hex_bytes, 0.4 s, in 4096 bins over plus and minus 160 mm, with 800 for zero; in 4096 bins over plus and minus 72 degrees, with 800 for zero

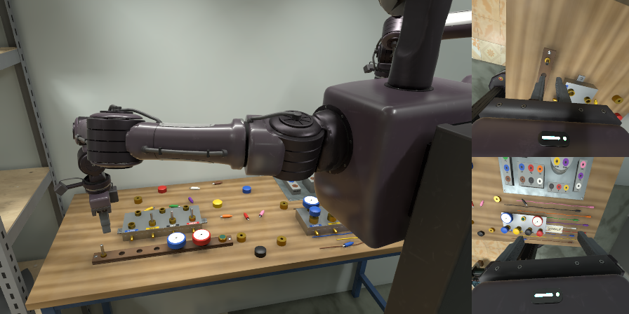R 472 329 1026, 0 100 0, 93 0 38, 110. L -362 564 745, 1 100 0, -38 0 93, 22. Base. Camera 673, 0 42 91, 100 -1 0

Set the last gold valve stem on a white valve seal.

8048038028008008000008DC79E966800800800CDB800800800
